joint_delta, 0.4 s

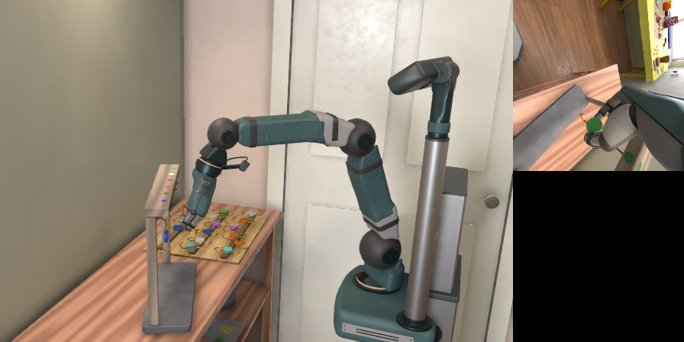R joints -39 12 80 64 -78, 493 316 261, 54 -32 -78, -19 85 -48, 16, tips 15 25 124, 15 67 125, 7 44 69. Torso joints 468. Base. Camera -97 1491 798, 32 -90 -30, -94 -34 3

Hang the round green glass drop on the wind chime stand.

R505527463505500485t500504499i500496499m500500501 B500500500
